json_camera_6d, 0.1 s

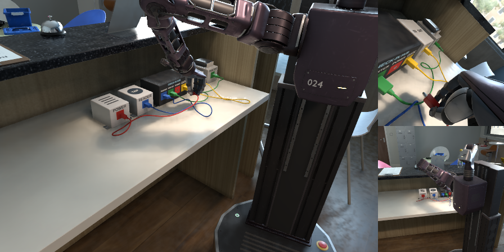R 19 -135 1084, 1 84 55, 65 -42 63, 6, tips 14 27 105, 18 49 106, 3 43 107, -11 39 103, -23 40 92. Base. Camera 1257, 4 -86 -51
{"arm": {"position": [0.019, -0.135, 1.084], "rotation": [-0.758, -0.350, 0.550, 0.652, -0.421, 0.630], "gripper": 0.006, "thumb": [0.014, 0.027, 0.105], "index": [0.018, 0.049, 0.106], "middle": [0.003, 0.043, 0.107], "ring": [-0.011, 0.039, 0.103], "little": [-0.023, 0.040, 0.092]}, "base": [0.000, 0.000, 0.000]}

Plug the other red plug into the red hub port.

{"arm": {"position": [0.019, -0.140, 1.104], "rotation": [-0.852, -0.272, 0.447, 0.522, -0.497, 0.693], "gripper": 0.000, "thumb": [0.014, 0.044, 0.099], "index": [0.017, 0.038, 0.102], "middle": [0.004, 0.035, 0.103], "ring": [-0.010, 0.039, 0.102], "little": [-0.023, 0.040, 0.092]}, "base": [0.000, 0.000, 0.000]}
